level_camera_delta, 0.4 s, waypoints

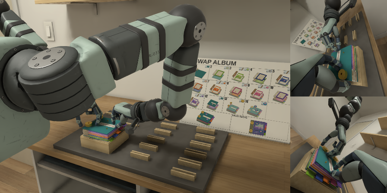R -114 368 776, -40 83 38, -61 -55 57, 0, tips 13 32 104, 14 48 105, 5 37 62, -8 34 55. L -212 369 790, 1 100 0, -98 1 -21, 42, tips 12 -12 105, 20 -66 105, 6 -66 105, -8 -34 56. Base. Camera 470, -1 33 94, 100 3 0

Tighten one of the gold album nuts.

R497508501499500500504t503495502i500500500m500500500r500501499 L501501499499461499499t500499499i500500500m499499500r500500499 B500500500
